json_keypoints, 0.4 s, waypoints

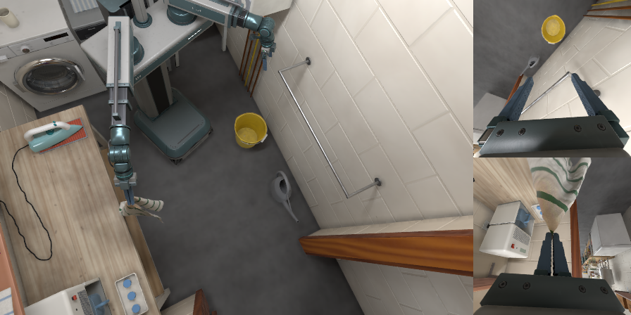R 561 -612 1281, 49 -44 -75, 66 75 -1, 3. L 485 365 1230, 22 10 -97, -41 91 0, 80. Camera 889 -516 2547, -11 27 -96, 72 69 11
{"right": {"points": [501.8, -560.0, 1371.5, 553.6, -620.8, 1281.3, 568.6, -603.7, 1281.1]}, "left": {"points": [458.8, 353.1, 1346.1, 465.1, 410.7, 1229.7, 505.8, 319.3, 1229.7]}}

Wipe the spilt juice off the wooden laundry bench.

{"right": {"points": [541.6, -449.2, 1383.2, 614.2, -504.6, 1304.4, 626.6, -482.5, 1304.4]}, "left": {"points": [458.8, 353.1, 1346.1, 465.1, 410.6, 1229.6, 505.8, 319.2, 1229.7]}}
